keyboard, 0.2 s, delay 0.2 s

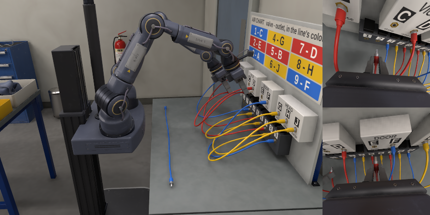R 361 410 1095, 50 87 1, 1 0 -100, 14. L 345 485 1301, 50 83 -23, 2 -28 -96, 14. Base. Camera 639, -1 40 92, 100 3 0

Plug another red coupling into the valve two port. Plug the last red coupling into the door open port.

R> d11 f8 w1 x14 L> d14 f23 s7 x14
